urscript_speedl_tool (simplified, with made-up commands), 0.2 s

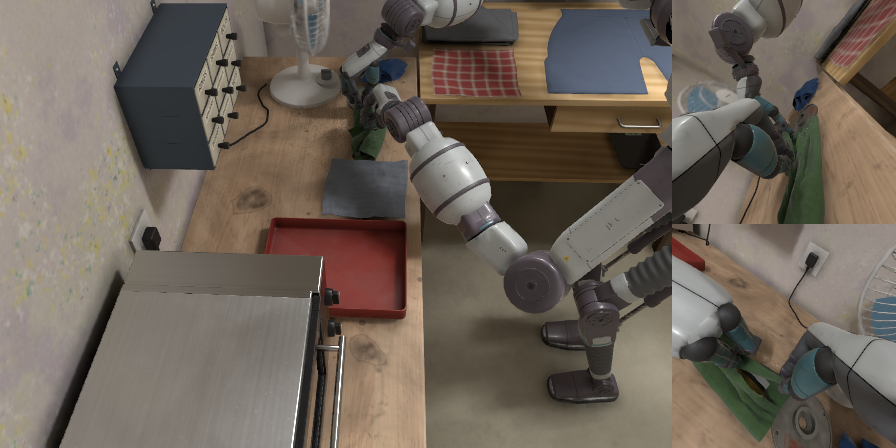R 26 983 1348, 1 100 -10, -99 0 -13, 0, tips 17 49 153, 26 62 154, 6 62 155. L 47 975 1255, -43 83 36, 1 40 -92, 0, tips 20 -44 154, 29 -60 154, 7 -56 152. Base. Camera 1855, -3 74 67, 100 4 0

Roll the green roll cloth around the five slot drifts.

right: speedl(in_tool([-0.009, 0.019, -0.002, -0.01, -0.02, 0.02]), a=5)
right: rq_move(255)
right: set_thumb([0.000, 0.000, 0.000])
right: set_index([0.000, 0.000, 0.000])
right: set_middle([0.000, 0.000, 0.000])
left: speedl(in_tool([-0.060, -0.004, -0.012, -0.31, 0.13, -0.25]), a=5)
left: rq_move(255)
left: set_thumb([0.000, 0.000, 0.000])
left: set_index([0.000, 0.000, 0.000])
left: set_middle([0.000, 0.000, 0.000])
set_base([0.000, 0.000, 0.00])
